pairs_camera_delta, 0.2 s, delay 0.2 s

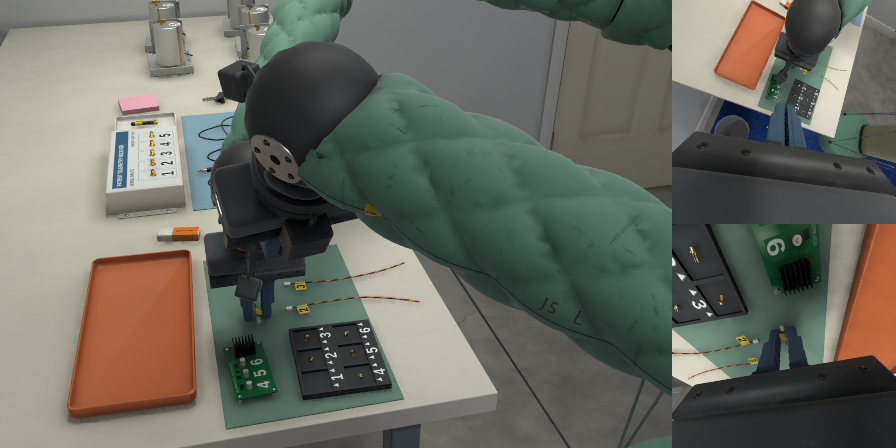R -99 105 923, -5 72 69, -97 12 -20, 12. L -51 15 636, -19 39 90, 93 -22 29, 2. Camera 571, 0 -86 -50

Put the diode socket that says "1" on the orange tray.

R: position x=+0 y=+0 z=+2 | L: position x=+0 y=+0 z=+0 grip=-2
